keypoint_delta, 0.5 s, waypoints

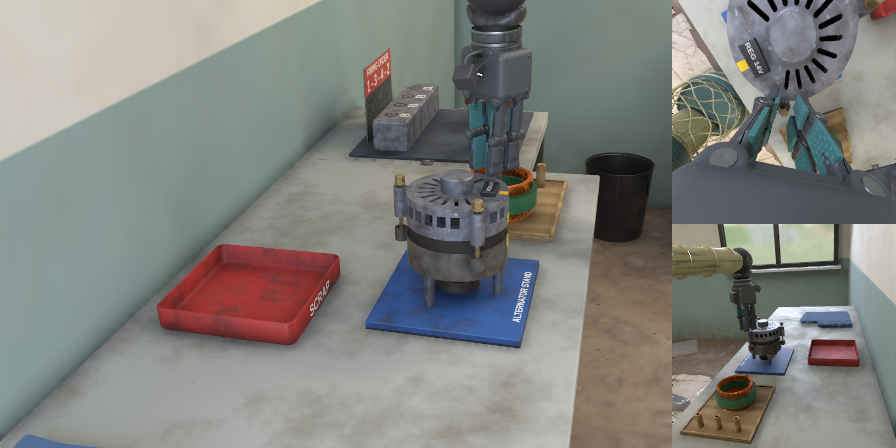R 190 373 1012, 0 100 0, -51 0 86, 20. Camera 1318, -3 41 91, 100 6 0

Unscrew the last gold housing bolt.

R501500499458501501538501502
